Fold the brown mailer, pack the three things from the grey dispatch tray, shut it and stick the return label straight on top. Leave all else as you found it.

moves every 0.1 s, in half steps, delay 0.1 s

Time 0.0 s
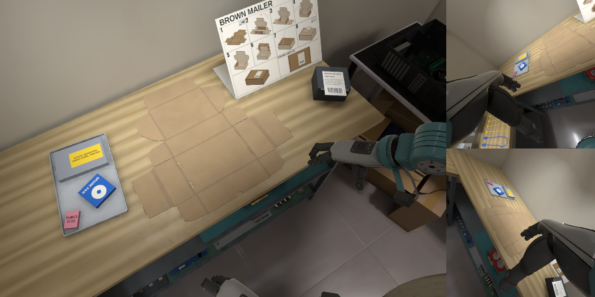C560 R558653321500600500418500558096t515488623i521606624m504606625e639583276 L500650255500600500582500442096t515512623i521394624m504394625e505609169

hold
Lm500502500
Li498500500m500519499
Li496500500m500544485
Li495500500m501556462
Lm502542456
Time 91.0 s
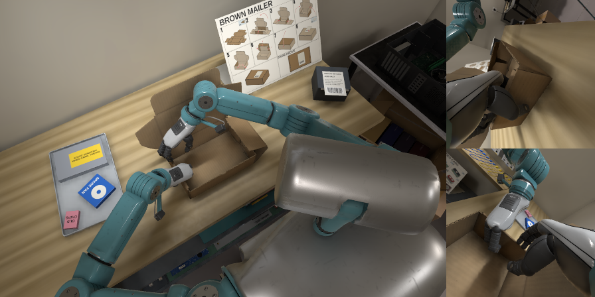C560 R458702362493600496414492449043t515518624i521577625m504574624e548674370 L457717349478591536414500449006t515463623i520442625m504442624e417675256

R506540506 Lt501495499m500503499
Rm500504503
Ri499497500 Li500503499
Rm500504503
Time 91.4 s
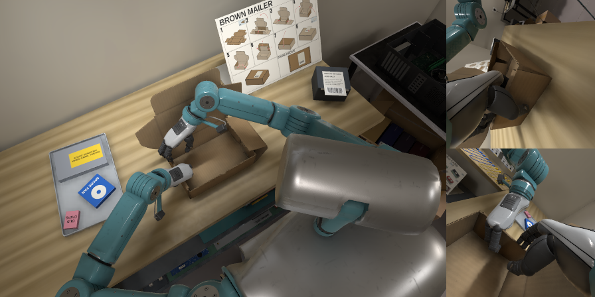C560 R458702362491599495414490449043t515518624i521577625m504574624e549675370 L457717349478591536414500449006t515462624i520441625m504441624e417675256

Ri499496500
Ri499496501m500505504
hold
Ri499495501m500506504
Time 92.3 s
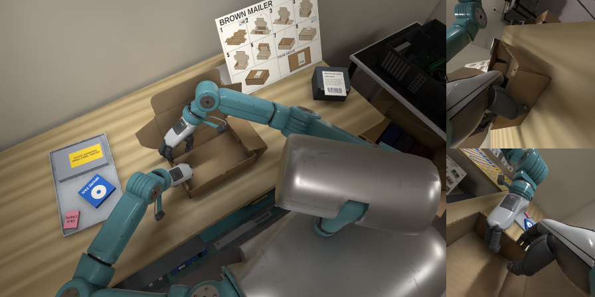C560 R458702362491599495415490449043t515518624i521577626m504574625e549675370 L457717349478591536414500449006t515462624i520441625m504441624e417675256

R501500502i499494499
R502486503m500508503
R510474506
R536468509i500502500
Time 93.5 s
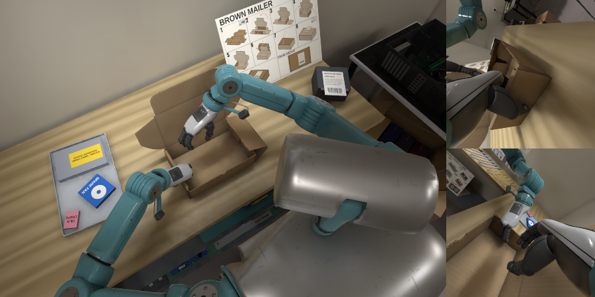C560 R474692367495600497414495449043t515518624i521575625m504576625e560675378 L456717349479591536414500449006t515462624i520442625m504442624e417675256

R480506493
R449512483
R429518477
R424522477
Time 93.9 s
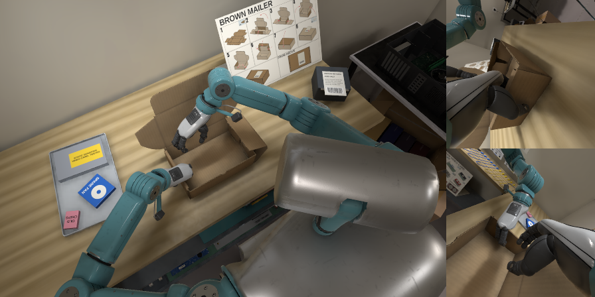C560 R468694365496600497414495449043t515518624i521575625m504576625e556674376 L456717349479591536414500449006t515462624i520442625m504442624e417675256

R442524483
R470528492
R492532498
R500532500
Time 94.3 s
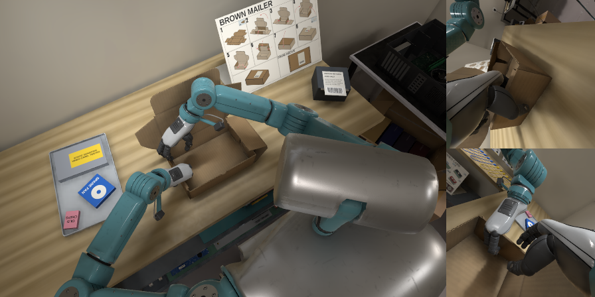C560 R458699362496600497414495449043t515518624i521575625m504576625e546673370 L456717349479591536414500449006t515462624i520442625m504442624e417675256

R501526502
R505526504
R506530506
R506534506
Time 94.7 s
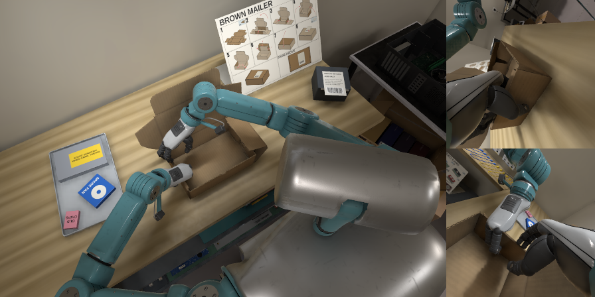C560 R458702361493600497414492449043t515518624i521576625m504575624e547675370 L456717349479591536414500449006t515462624i520442625m504442624e417675256

R507538505
R508538507i500500501m500501503
R506540506
R506540506m500501504
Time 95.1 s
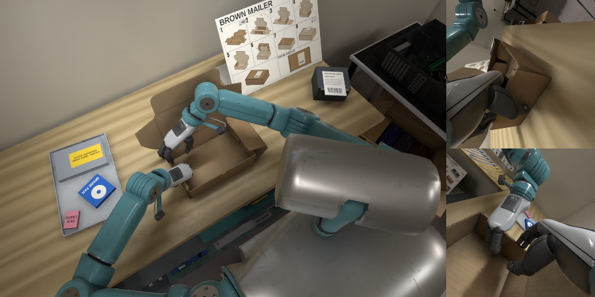C560 R458702361491600496414490449043t515518624i521576625m504576624e548676370 L457717349479591536414500449006t515462624i520442625m504442624e417675256

Ri499500501
hold
hold
hold
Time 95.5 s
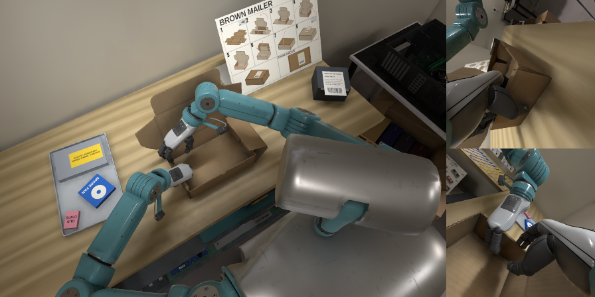C560 R458702361490599496415490449042t515518624i521575626m504575624e549676370 L457717349478591536414500449006t515462624i520442625m504442624e417675256

R506542506m499502504
R508542507
R508544507m499503505
R507546508
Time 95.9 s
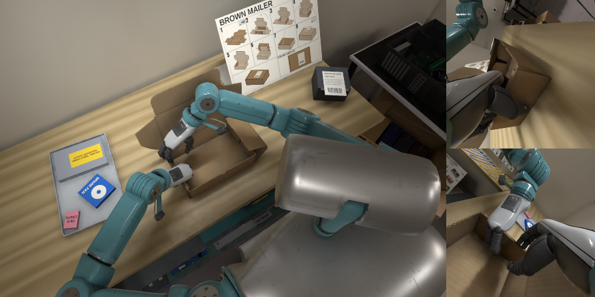C560 R458702361490599496415490449043t515518624i520576626m504575624e549677370 L456717349478591536414500449006t515462624i520441625m504441624e417675256

hold
Ri501499499m500504505
hold
Rm500505506
R508546507m499505506
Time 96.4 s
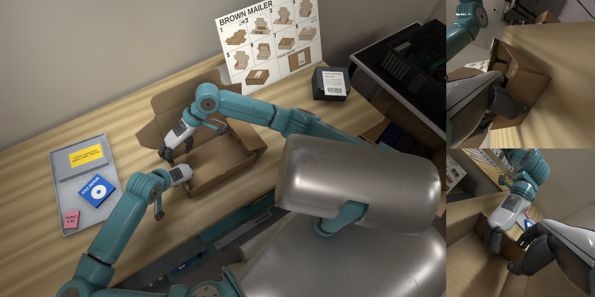C560 R458702361490599496415489449042t515518624i521576625m504575624e549677370 L457717349478591536414500449006t515462624i520441625m504441624e417675256

hold
Rm499506506
hold
hold
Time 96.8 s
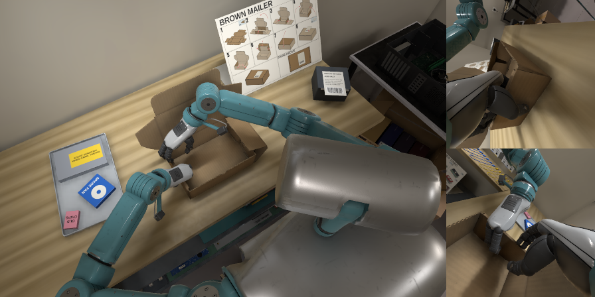C560 R458702361489599496415489449042t515518624i521576625m504575625e549677370 L457717349478591536414500449006t515462624i520441625m504441624e417675256

hold
Rm499507505
R507550508
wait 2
Rm499508505 Lt502495499i500504499
hold
Ri499500500
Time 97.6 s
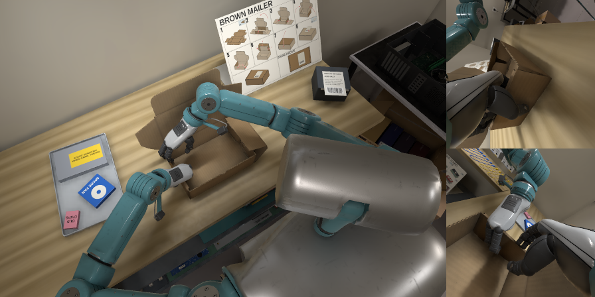C560 R458702361489599496415489449042t515518624i521576625m504575625e549677370 L457717349478591536414500449006t515462624i520441625m504441624e417675256

hold
Ri499500501m499509506 Lt503494498m500504498
hold
hold
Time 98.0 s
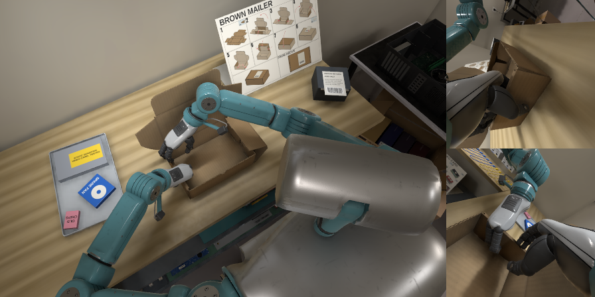C560 R458702361489599496415489449043t515518624i521576625m504575625e549677370 L457717349478591536414500449006t515462624i521442625m504441624e417675256

hold
R504538507i500499500m500508504
R503526505e494488501
R499514503 Lt502495499m500503499
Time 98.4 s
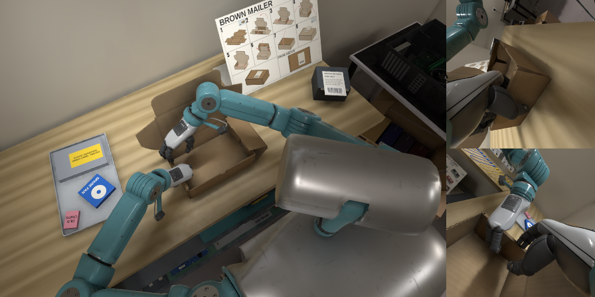C560 R458702362490599496415490449043t515518624i521576626m504576626e549677370 L457717349479591536414500449006t515462624i521442625m504442624e417675256

R501502502 Lt502496499i500503499
R502488503m499507502
R510474506m499504500 Lm500502500
R544462512m500498498 Lt501495499
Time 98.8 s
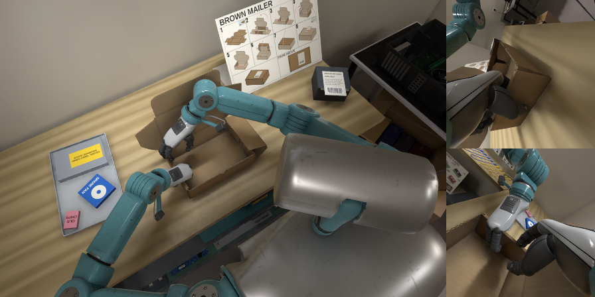C560 R459700362495600497414494449046t515518624i521576626m504583630e548674371 L456717349479591536414500449006t515463624i521442625m504442624e417675256

R581462520m500494496
R601472527501500502500m500494497
R603482530502498503500m500496498
R605492534504498507500
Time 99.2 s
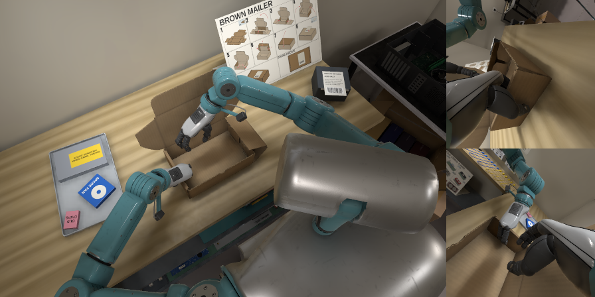C560 R475692367494600498414494449044t515518624i521576626m504577626e559674377 L456717349479591536414500449006t515463624i521442625m504442625e417675256

R605496538505500509500
R606500540503500510500
R605502538503498510500
R605506538503498512500
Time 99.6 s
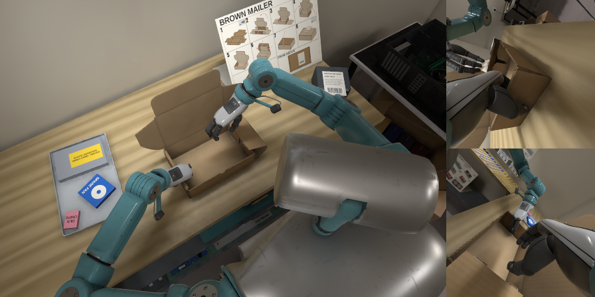C560 R496691375486599501415489449043t515518624i521576626m504576625e581679382 L456717349479591536414500449006t515463624i521442625m504442625e417675256

R605512541502498515500
R599528547492496523500
R587540547487496529500
R555532531490498519500
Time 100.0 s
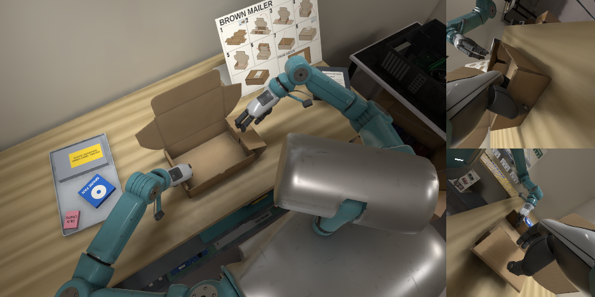C560 R517695384472596499418476447043t515518624i521576626m504576625e605684378 L456717349479591536414500449006t515463624i521442625m504442625e417675256

R520514511
hold
R498500501499500498500
hold
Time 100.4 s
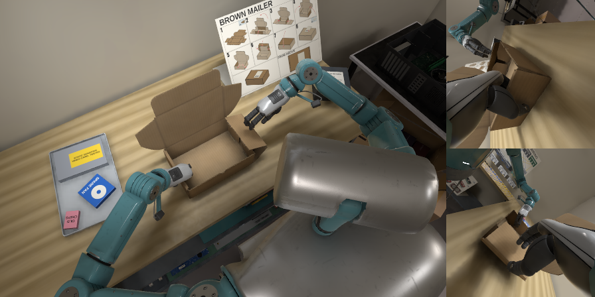C560 R521698387467594496420470448043t515518624i521576626m504576625e613686374 L456717349479591536414500449006t515463624i521442625m504442625e417675256

hold
hold
R496516505490496515500 Lt501493498i500504499m501503498
R492532509483492531500 Lt502484494i500509497m501506497
R491538508478492538500 Lt504475489i499516494m501509495
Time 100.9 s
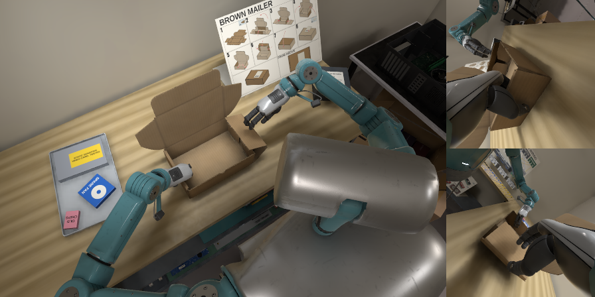C560 R521698387463593493422465448043t515518624i521576626m504576625e613688374 L456717349479591536414500449006t515463624i521442625m504442625e417675256

R492534502476492539500 Lt504474488i499516493m500510495
R488532495476494542500e484546468
R482526489478494538500e476542470
R472506479487496521500
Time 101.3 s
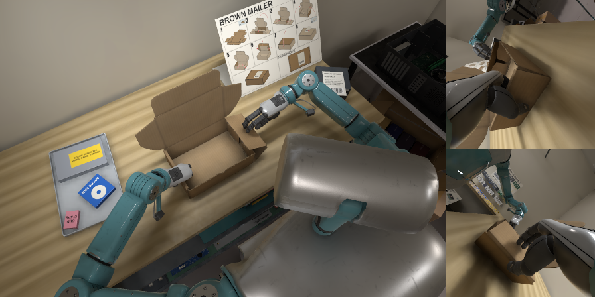C560 R518705387440576475439436452043t515518624i521576626m504576625e610698367 L456717349479591536414500449004t515461624i521443625m504443624e417675256

R463486468498500504500i500500499
R460482468508502486500
R464490474514504476500
R468498481515504475500
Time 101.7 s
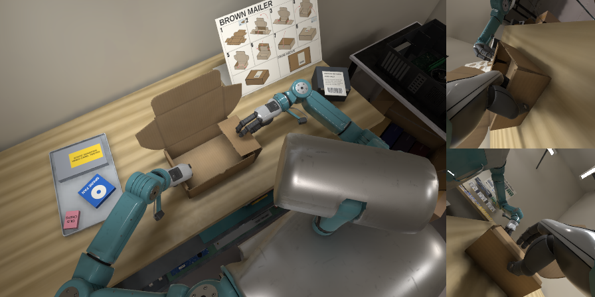C560 R511704381436571472444431454044t515517624i521575625m504576625e607701365 L456717349479591536414500449004t515461624i521443625m504443624e417675256

R472504484513504479500 Lt504472486i499517492m501512494
R476506486513504479500t500501500 Lt504473487m501511494
R480508489515504478500 Lt504474488i500516493
R485510490515504475500 Lt505470486i501518492m501512494
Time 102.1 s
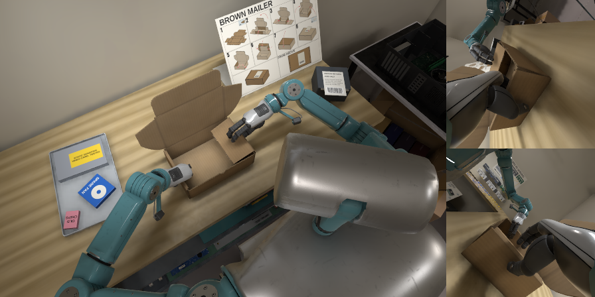C560 R505705378449584482432447450044t515517624i521576625m504576625e604697369 L456717349479591536414500449003t515462624i519443624m504443624e417675256

R489512493514504473500t501503501 Lt506466482i500520490m501513493
R490516494515504470500 Lt505465481i498521490
R490518494519504468500t501505500 Lm500513493
R490518494519506468500i500499500m500498499
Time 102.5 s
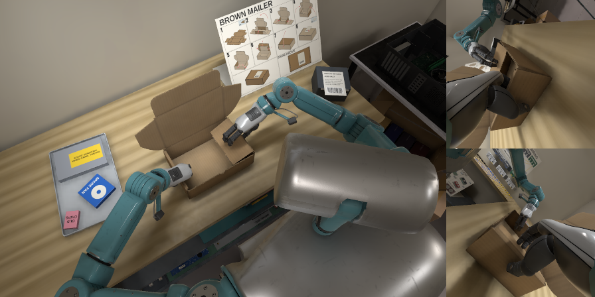C560 R504707377466594494422468447046t515515625i521576625m504576625e601692374 L456717349478591536414500449003t516462624i524444624m505444624e417675256

R490518494519506468500t501509498i500496500m500497499
R491520496516504472500t501511498i500494499m500497499
R494518497513502479500i500496500 Lt506465481m502514492
R496512498506502487500t501509499i500499500
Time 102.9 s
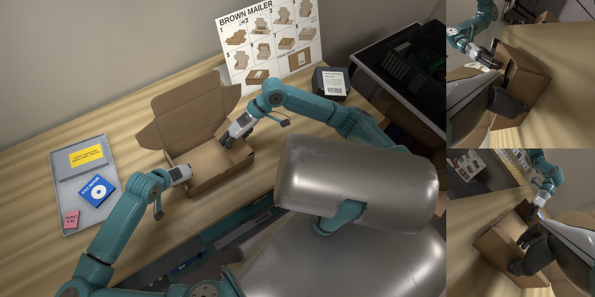C560 R503711377488599509415494447042t515516624i521573625m504574625e594687378 L456717349478591536414500449003t515462624i521444624m502444623e417675256

Rt500506500i500502501
Rt500504500m500501501
Rt500503500i500503500 L501500502502500499500
Rt501502500
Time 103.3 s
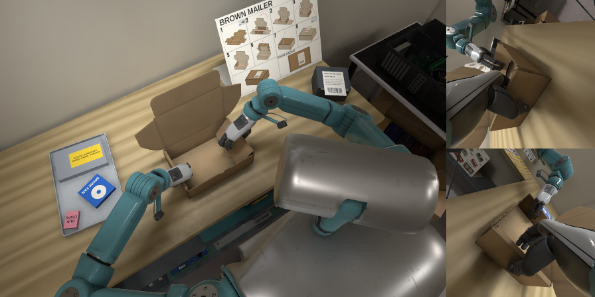C560 R503712377493599512414501448041t515517624i521573625m504573624e592686378 L456717349478591536414500449003t515462624i521444624m501444623e417675256

Rm500501500
Ri500501500
Rt500502500 Lm504515491
R499504498499500503500t501510499i500496500m500498500
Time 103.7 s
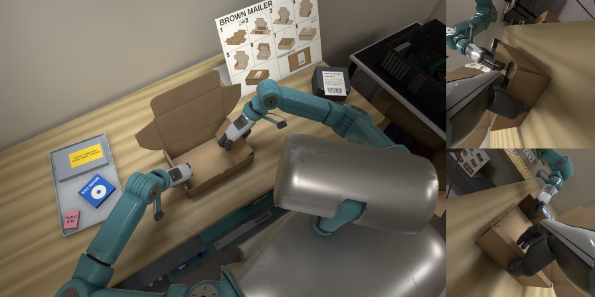C560 R503712377493599512414501448044t515516624i521575625m504575625e592687378 L456717349479591536414500449003t515462624i521444624m501444623e417675256

R502508499502500503500t502524495i500487498m501493498
R504510500507498505500t504538488i499478494m501489496
R506514499514498508500t504541486i499478493m500489496 Lt504465481m500514492
R505516497515498510500t504539485i500482494m500489497
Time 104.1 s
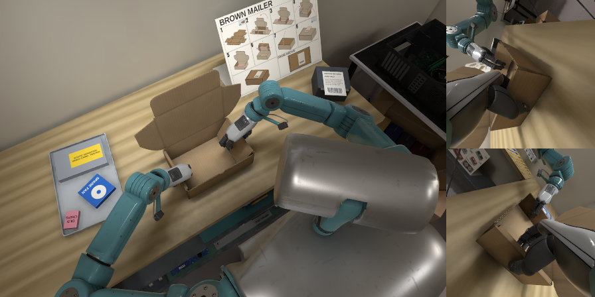C560 R504713378492598515414501448029t515523623i521564623m504569623e593687378 L456717349478591536414500449003t516462624i522445624m505444623e417675256

R504516495512498509500m500492499 Li498518491
R502514496510498510500t505529488i500490497m500493500
R502516496509498508500t505528488i499489496
R505518497511500507500
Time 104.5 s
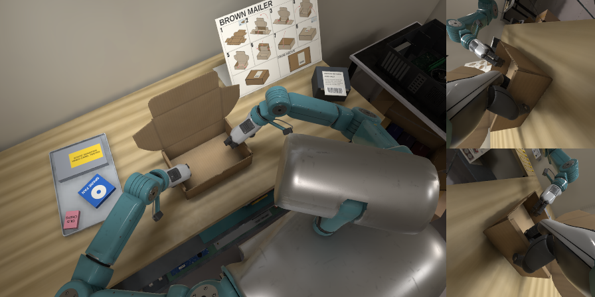C560 R505714379485596526414500448004t514536620i521555621m504557621e599689377 L455717348478591536414499449003t515464624i523446624m502446623e417674255

R509522499510500506500m500498499
R510522501510498506500
R510524501509498504500t506530486i499482493m501492498 Lt505462480m503513492
R508524502507500500500
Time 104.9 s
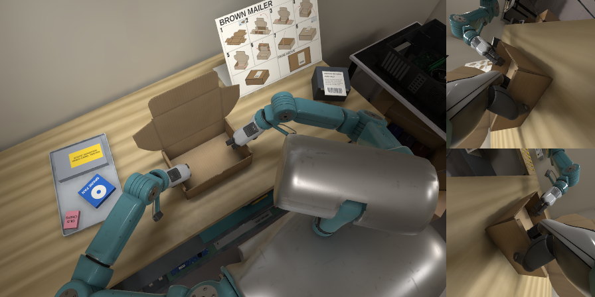C560 R506714379479592533414499448003t514539620i520557622m504558622e604690375 L455717348478591536414500448003t515464624i523446624m502446623e417675255

R506524503i501480492
R506522506
hold
Lm500512493
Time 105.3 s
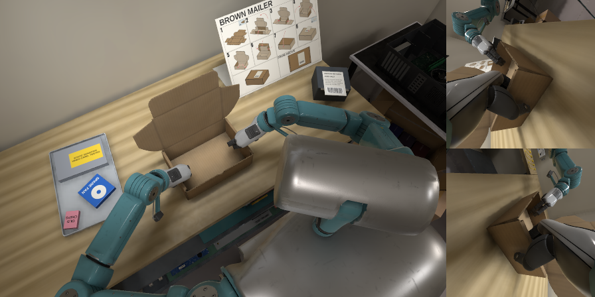C560 R507714379477590537415499448003t513540621i518557623m505558624e605690374 L455717348478591536414500449003t516464624i524446624m505446623e417675256

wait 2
Rt506526487i501481492 L508500502t502478491i497510495m499507496
Rt505519492i501486495m499494498 L508498502t500498500i500501500m499501500
Rt504513495i500490496m499496498 L507496505t500501500i500499500m500499500
Rt504509497i499492497m499497499 L505494504t500501500i501498500m500498500
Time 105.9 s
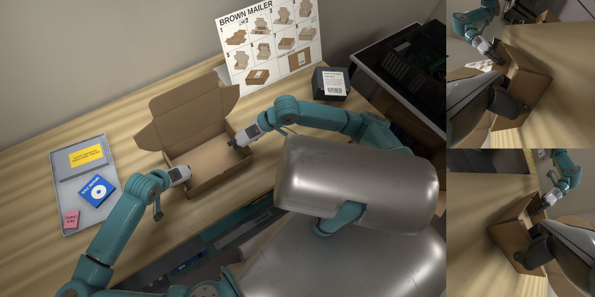C560 R507714379477590537414499448003t513540621i522558624m505558624e605690374 L456717348478591536414500449005t516465625i523446624m505446623e417675256

Rt504507498i500494498m500498499 L502496503t500500499i501497500m500497500
Rt503505499i500495499m500499500 L502496503t500500499i501497500m500497500
Rt502504499i500497499 L501496502t499506499i500491501m500491501
R503510501t501504499 L501490497t499513499i499486501m500484502
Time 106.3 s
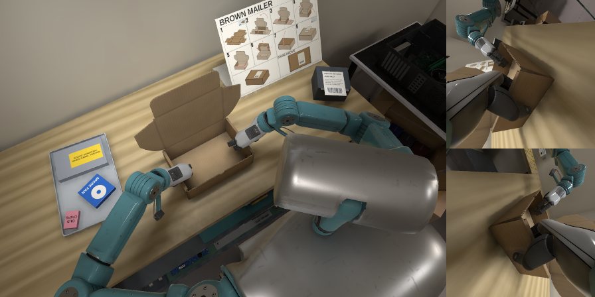C560 R507716379478591536414500448005t514538622i521558624m504559624e606691374 L456716349479591536414500449011t517469625i524443624m505443623e417674256

Rt501505499i500496499m500498500 L507460484t499516499i499484501m499483502
L520426475t499510500i498488500m499489501
Rt501504499i499497500 L530412485494500497500t500504500i498494500
L540422509485500490500
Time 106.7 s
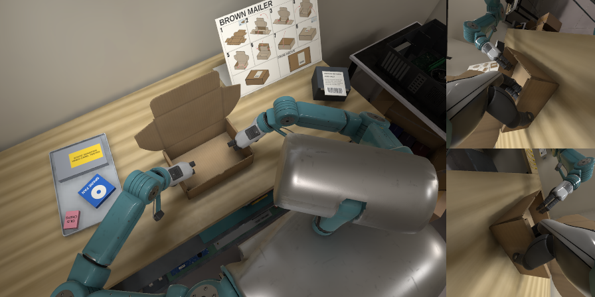C560 R507716379478591536414500448006t514538622i521558624m504559624e606691374 L458708346479591537414500449041t515483624i523427625m505426625e416671255

Rt500505499 L549448548479500484500t500499500i499499500
Ri500496499 L554476577475500480500
L558490591471500478500e544494627
L559492593472500479500
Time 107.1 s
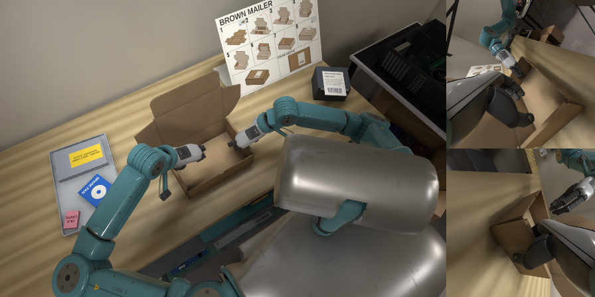C560 R507717379478591536414500448006t514538623i520558625m504559624e606691374 L468696354488596524414502449043t515483624i522424625m505425625e418669273

L559492590476500482500
L562498587479500484500
L568504581487500489500
L570512573
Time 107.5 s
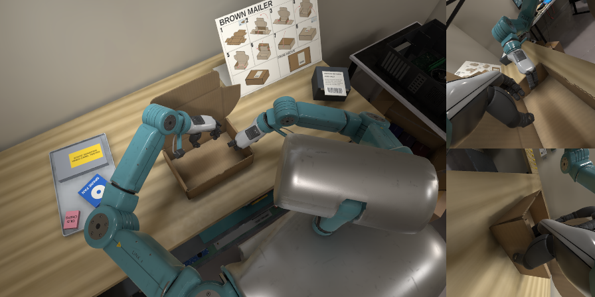C560 R507717379478591536414500448006t514538623i521558625m504559624e606691374 L481695372503600505414505449043t515483624i521424625m505425625e431666297

L554522554
L533530534
L513524515
hold
